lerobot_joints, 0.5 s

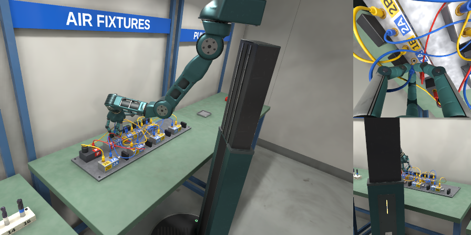R joints 15 22 70 -45 -84 -90, 497 -207 98, 10 -11 -99, 21 97 -9, 7, tips 0 -12 151, 10 6 151, -10 6 150. Torso joints 832. Base. Camera 277 910 730, -10 -91 -41, -99 5 12
{"j1.pos": 15.4, "j2.pos": 22.2, "j3.pos": 70.4, "j4.pos": -44.6, "j5.pos": -84.2, "j6.pos": -89.8, "grip.pos": 4, "thumb_x.pos": 0.0, "thumb_y.pos": -11.7, "thumb_z.pos": 151.2, "index_x.pos": 10.3, "index_y.pos": 6.0, "index_z.pos": 150.9, "middle_x.pos": -9.6, "middle_y.pos": 5.5, "middle_z.pos": 150.0, "t1.pos": 832.0, "forward.pos": 0.0, "left.pos": 0.0, "turn_left.pos": 0.0}

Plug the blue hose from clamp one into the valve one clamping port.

{"j1.pos": 14.9, "j2.pos": 21.3, "j3.pos": 69.6, "j4.pos": -45.8, "j5.pos": -82.7, "j6.pos": -87.5, "grip.pos": 9, "thumb_x.pos": 0.0, "thumb_y.pos": 9.3, "thumb_z.pos": 138.2, "index_x.pos": -15.7, "index_y.pos": -9.1, "index_z.pos": 130.9, "middle_x.pos": 14.4, "middle_y.pos": -8.5, "middle_z.pos": 131.1, "t1.pos": 832.0, "forward.pos": 0.1, "left.pos": 0.0, "turn_left.pos": 0.0}
